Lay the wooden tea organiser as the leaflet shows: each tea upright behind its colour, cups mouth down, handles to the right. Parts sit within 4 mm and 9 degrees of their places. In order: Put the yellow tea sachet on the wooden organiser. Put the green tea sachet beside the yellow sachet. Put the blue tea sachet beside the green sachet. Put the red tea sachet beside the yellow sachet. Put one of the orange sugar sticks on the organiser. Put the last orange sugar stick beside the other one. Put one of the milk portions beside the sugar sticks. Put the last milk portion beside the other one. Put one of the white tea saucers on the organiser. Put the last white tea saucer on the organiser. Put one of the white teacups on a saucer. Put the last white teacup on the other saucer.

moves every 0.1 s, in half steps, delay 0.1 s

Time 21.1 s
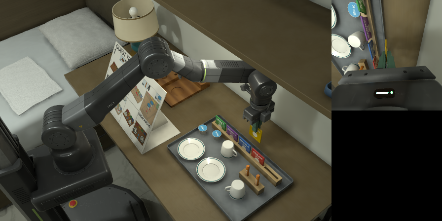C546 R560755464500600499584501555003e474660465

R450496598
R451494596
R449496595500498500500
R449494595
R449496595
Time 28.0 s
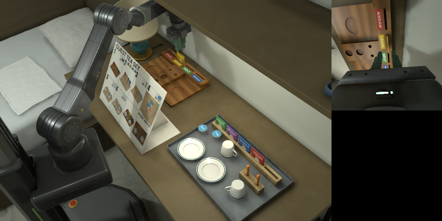C546 R495749591501600499583499556026e434662528

R532494399
R533500392
R533502392
R532502390499502502500
R532500390
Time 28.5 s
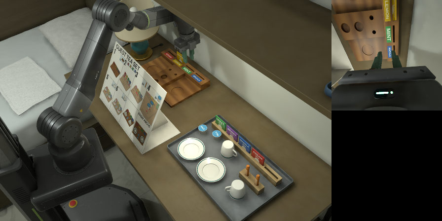C546 R505749561500600500583500556026e439648511

R534500391
R534502391
R534502391
R533500392
R533502392
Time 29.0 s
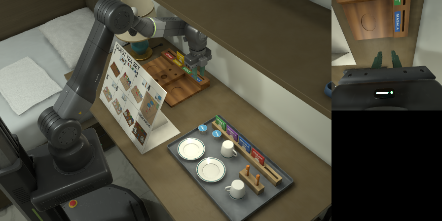C546 R513749535500600500583500555026e443642500

R535502393
R534502391
R533502392500502500500
R533500392
R532500394
